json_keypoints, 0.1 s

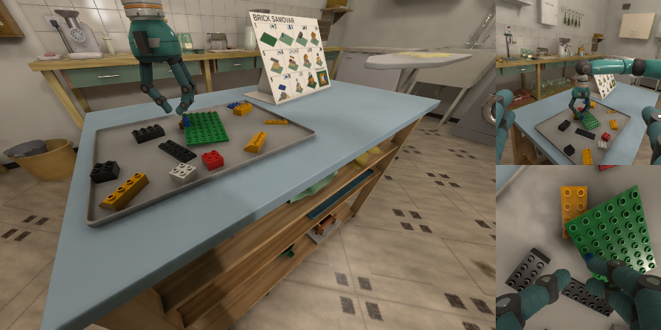R 546 -217 857, -2 -3 -100, -76 -64 3, 16, tips 0 -17 145, 12 17 146, -12 15 146. L 377 175 1136, 46 -89 -7, -89 -46 4, 126, tips 0 75 145, 12 -74 147, -12 -74 147. Base. Head -46 38. Camera 163 -62 982, 55 -57 -61, -72 -70 0
{"right": {"points": [547.7, -213.4, 977.0, 559.1, -205.6, 856.5, 532.0, -228.5, 857.6], "thumb": [0.0, -16.6, 144.9], "index": [11.5, 17.4, 146.1], "middle": [-11.5, 14.6, 146.0]}, "left": {"points": [322.8, 281.5, 1143.7, 312.6, 141.4, 1138.9, 442.3, 208.5, 1132.4], "thumb": [0.0, 75.2, 145.4], "index": [11.5, -74.1, 146.5], "middle": [-11.5, -74.1, 146.5]}, "base": [0.0, 0.0, 0.000], "head": [-0.801, 0.662]}

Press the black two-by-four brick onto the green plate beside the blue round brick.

{"right": {"points": [563.8, -190.7, 979.0, 580.8, -185.6, 858.8, 545.3, -200.7, 859.3], "thumb": [0.0, -18.5, 144.9], "index": [11.5, 17.1, 146.2], "middle": [-11.5, 16.7, 146.5]}, "left": {"points": [322.9, 281.5, 1143.5, 312.7, 141.4, 1138.7, 442.3, 208.4, 1132.2]}}
